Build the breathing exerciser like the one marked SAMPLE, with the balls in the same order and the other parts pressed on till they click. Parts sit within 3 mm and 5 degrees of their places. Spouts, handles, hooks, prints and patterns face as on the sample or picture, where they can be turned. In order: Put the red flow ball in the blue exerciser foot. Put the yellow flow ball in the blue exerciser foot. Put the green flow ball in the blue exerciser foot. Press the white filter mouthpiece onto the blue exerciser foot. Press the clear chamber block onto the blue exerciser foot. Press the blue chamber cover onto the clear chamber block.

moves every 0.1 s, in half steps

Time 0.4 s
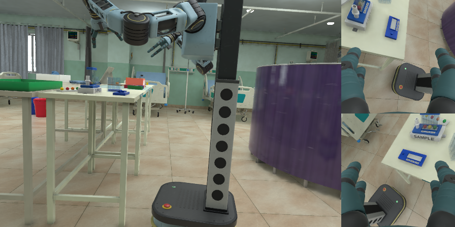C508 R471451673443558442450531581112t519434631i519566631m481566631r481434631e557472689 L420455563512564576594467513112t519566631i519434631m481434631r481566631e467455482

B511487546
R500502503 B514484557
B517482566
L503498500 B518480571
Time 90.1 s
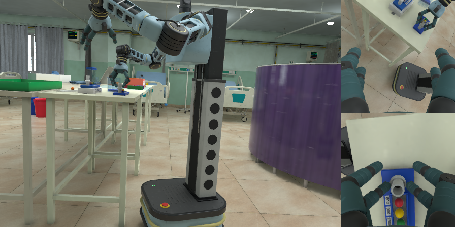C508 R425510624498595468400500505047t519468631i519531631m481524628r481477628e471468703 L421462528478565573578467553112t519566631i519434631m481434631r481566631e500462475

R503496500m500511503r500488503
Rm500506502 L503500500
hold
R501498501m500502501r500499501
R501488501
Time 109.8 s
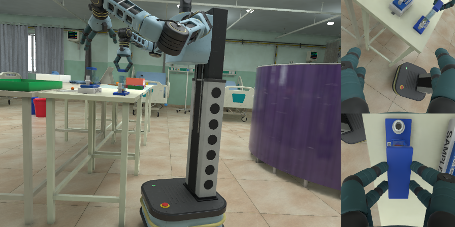C508 R426488648500600494400499497031t518479630i519526631m481524631r481477630e472447711 L421462528478565573578467553112t519566631i519434631m481434631r481566631e500462475

R504526496
R503514500
hold
hold
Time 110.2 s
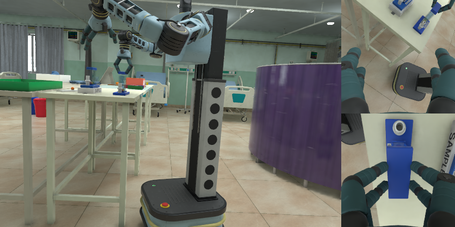C508 R426490648499600493400499497031t518479630i519526631m481524631r481477630e473449711 L422462528478565573578467553112t519566631i519434631m481434631r481566631e500462475

hold
R503500500e497488500
R503502500
R501506499
R501508499
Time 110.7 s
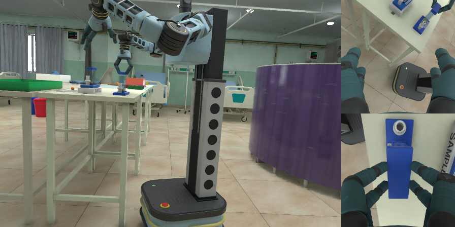C508 R426491648500600493400499497031t518479630i519526631m481524631r481477630e473448711 L422462528478565573578467553112t519566631i519434631m481434631r481566631e500462475

R503510500
R503510500
R503512500
R503514500
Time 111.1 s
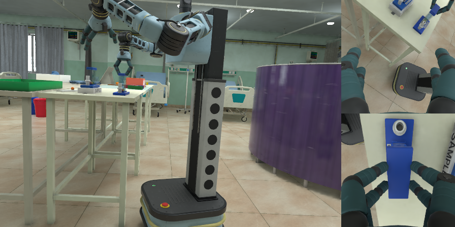C508 R426493647500600493400499497031t518479630i519526631m481524631r481477630e473448711 L422462528478565573578467553112t519566631i519434631m481434631r481566631e500462475

R503516500
R503516500
R503516500
R503518500
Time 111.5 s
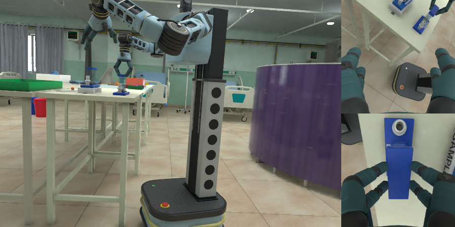C508 R426494647499600493400498497031t518479630i519526631m481525631r481478630e474448711 L422462528478564573578467553112t519566631i519434631m481434631r481566631e500462475

R501518501
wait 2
R501520501
R501524501
R501526501
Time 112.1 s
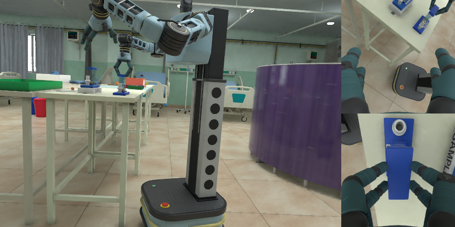C508 R426495647498600493400498497030t518479630i519526631m481525631r481478630e474449711 L422462528478564573578467553112t519566631i519434631m481434631r481566631e500462475

R501528501
hold
hold
hold
R501518501t500513496i500479493m500479493r500519493
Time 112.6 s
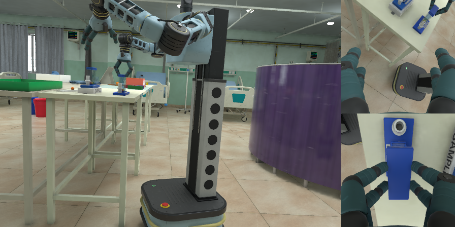C508 R426495647498600493400498497031t518479630i519526631m481525631r481478630e474449711 L422462528478564573578467553112t519566631i519434631m481434631r481566631e500462475

R501510501t500499500i500499500m500500501r500499500
R501504501t500498500i500502500m500502500r500498500
R501498501t500496500i500504500m500504500r500496500
R503496500t500489500i500510500m500510499r500490500
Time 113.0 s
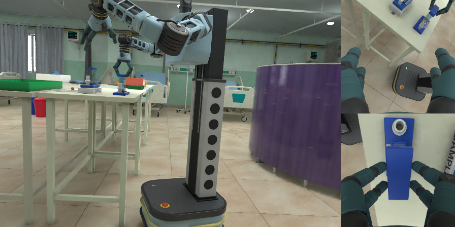C508 R426495647499600493400499497038t518475630i519529631m481528631r481474630e474449711 L421462528478565573578467553112t519566631i519434631m481434631r481566631e500463475

Rt500483501i500515501m500514500r500484501
Rt500487501i500509500m500510500r500488501
R503498500t500494500i500504500m500505500
Rt500499500
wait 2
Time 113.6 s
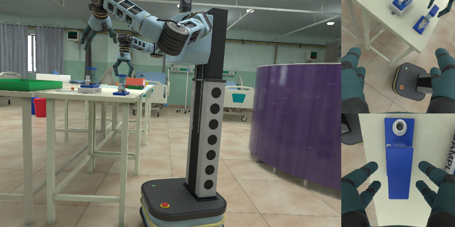C508 R426495647500600493400499497062t518461631i519539631m481539631r481461631e474449711 L422462528478565573578467553112t519566631i519434631m481434631r481566631e500462475

R501500501
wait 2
R503486500t500488500i500511500m500512500r500488500
R506472500500502500500t500481500i500519500m500519500r500481500
R518456501493510502500i500517500
